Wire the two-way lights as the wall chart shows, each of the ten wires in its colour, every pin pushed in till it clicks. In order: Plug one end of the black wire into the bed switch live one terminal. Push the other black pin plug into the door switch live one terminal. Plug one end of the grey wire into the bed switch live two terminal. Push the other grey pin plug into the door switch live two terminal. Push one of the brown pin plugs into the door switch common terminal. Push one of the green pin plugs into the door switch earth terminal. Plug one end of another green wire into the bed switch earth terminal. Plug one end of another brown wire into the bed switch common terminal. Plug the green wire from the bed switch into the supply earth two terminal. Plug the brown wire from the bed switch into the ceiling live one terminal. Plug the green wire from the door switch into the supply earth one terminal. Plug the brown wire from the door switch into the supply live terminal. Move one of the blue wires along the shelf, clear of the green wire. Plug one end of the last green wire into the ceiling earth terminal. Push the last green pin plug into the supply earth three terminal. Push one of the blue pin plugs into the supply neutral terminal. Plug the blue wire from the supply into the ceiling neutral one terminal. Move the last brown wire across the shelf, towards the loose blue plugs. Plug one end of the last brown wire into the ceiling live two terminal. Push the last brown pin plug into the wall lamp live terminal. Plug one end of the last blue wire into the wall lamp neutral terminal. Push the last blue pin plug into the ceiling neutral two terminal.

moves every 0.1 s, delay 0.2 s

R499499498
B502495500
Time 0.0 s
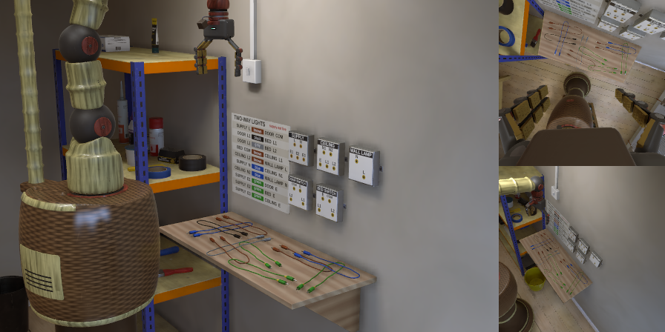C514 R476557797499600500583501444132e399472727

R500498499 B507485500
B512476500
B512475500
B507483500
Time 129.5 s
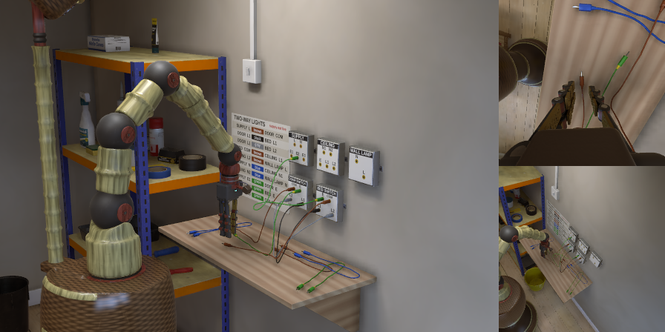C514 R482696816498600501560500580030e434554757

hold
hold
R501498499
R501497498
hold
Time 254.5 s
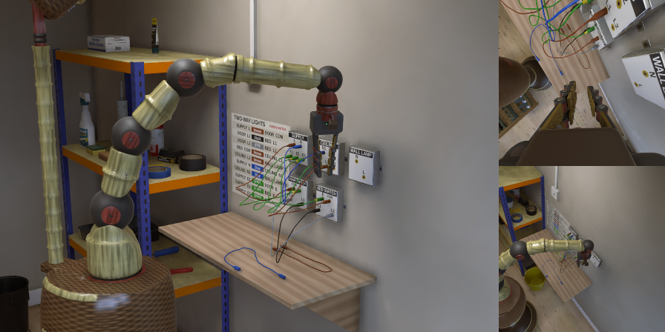C514 R558625747497599510597500523024e455549725

R508541473497468498500
R506544479497467498500
R504547486497467497500
R502550492498467497500
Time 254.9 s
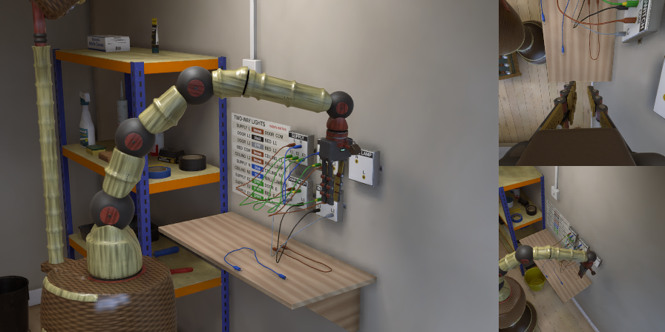C514 R563643735495600505576500565024e462555722

R500550497498468497500
R499551499498468497500
R498552500499471497500
R498553501500477497500
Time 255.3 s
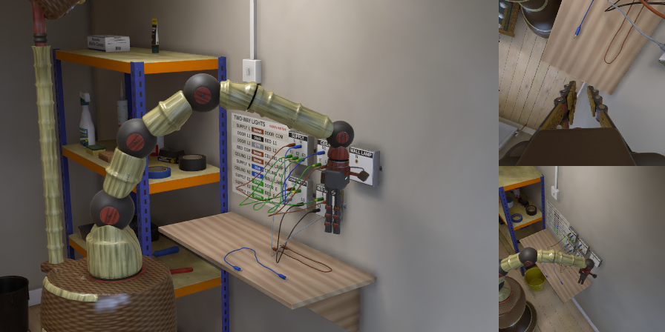C514 R565665732497600501538500593024e467560722

R498551505500484498500
R498548512500492499500
R497538524
R496523538500500499500
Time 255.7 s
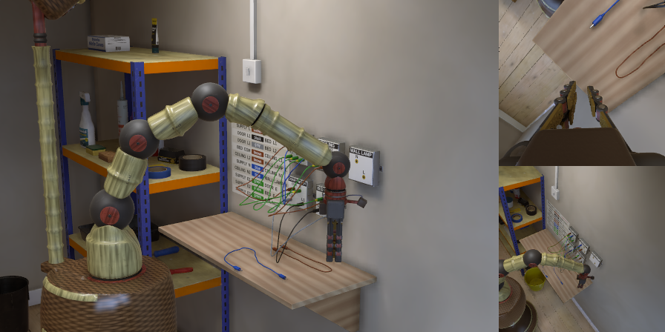C514 R564688733499600500508500600024e472566723

R494511546
R494506547
R495505539
R497503526
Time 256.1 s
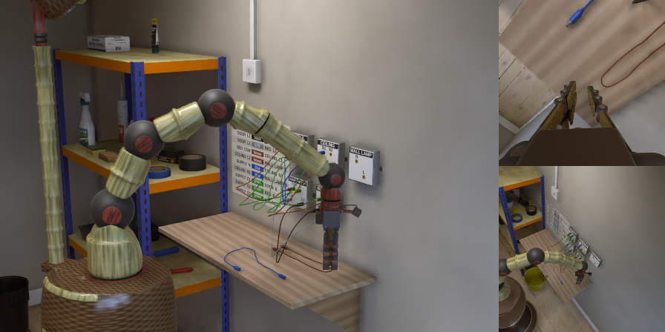C514 R563698749500600500507500600024e475571730

R497501514
R498499505
R498498501
hold
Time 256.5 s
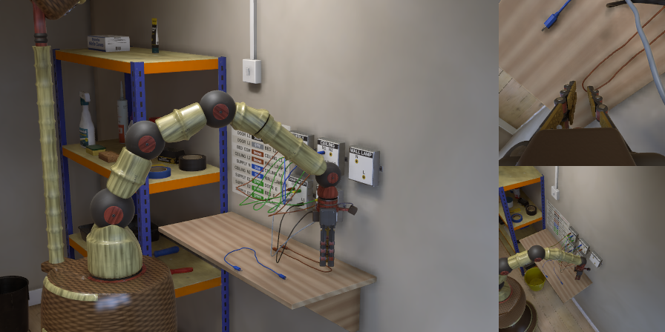C514 R562700759500600500507500600024e476573736

hold
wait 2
R498497500
hold
hold
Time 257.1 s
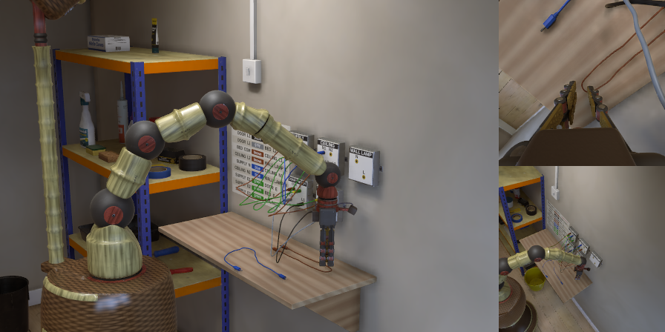C514 R562700759500600500507500600024e476573736

R498498500
hold
R499500500500500500491
R499508500
R499516500
R499519500
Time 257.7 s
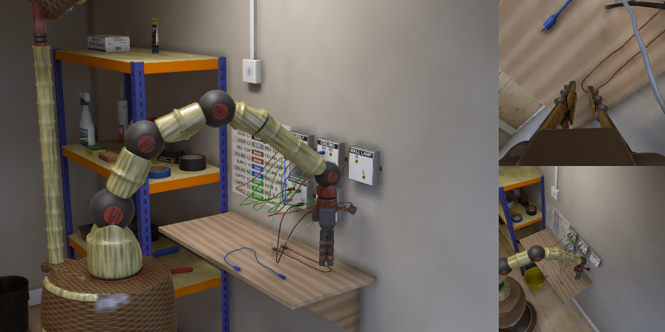C514 R562700759500600500507500600024e476573736

R499516501
R498508500
Re500507500
R498502500500500500493
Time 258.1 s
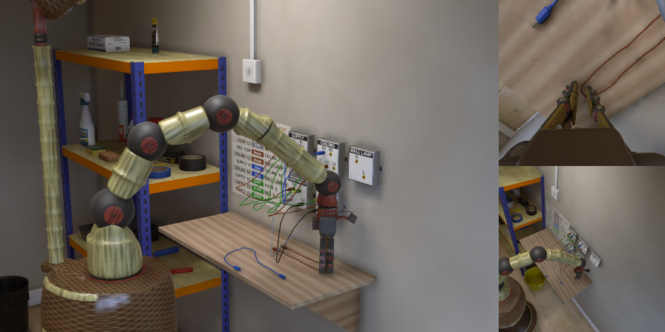C514 R562707759499600500507500600016e478577737

R498502500500500500493
R498502500500500499494
R498501499500500499494
hold
